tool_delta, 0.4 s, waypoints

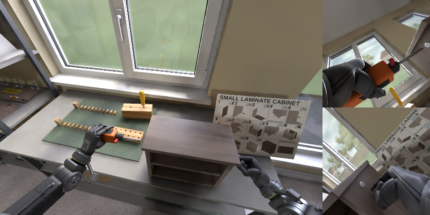R 261 477 243, -93 0 37, 37 0 93, 0, tips 18 37 68, 14 40 105, 5 36 63, -8 33 56, -19 32 50. L -211 451 351, 49 33 81, -12 94 -31, 25, tips 12 -16 106, 18 -61 108, 4 -46 101, -13 -45 98, -26 -64 93. Base. Head 12 42. Camera 1406, 0 67 74, 100 0 0

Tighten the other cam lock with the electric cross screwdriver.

R460516493t500501499i500500501m500500500r500500500l500500500 L468484523494495520485t499476497i500516496m500513491r504512493l502500500 B500500500 E499500
